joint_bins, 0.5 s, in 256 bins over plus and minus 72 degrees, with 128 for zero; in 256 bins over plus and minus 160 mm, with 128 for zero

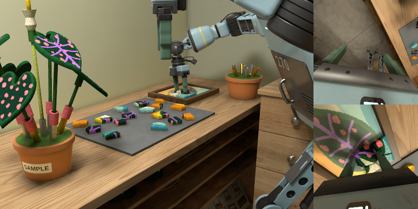R joints 93 85 -89 77 -78 75 140, 376 -620 42, -9 17 -98, -47 86 19, 62. L joints 129 48 -74 90 100 -115 45, 512 304 373, -1 -1 -100, 0 -100 1, 110. Torso joints 412. Base. Camera 553 1019 470, -3 -96 -29, -100 4 -2

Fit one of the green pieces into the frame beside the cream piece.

128 127 128 128 129 129 129 180 128 128 128 128 128 128 128 255 128 128 128 128
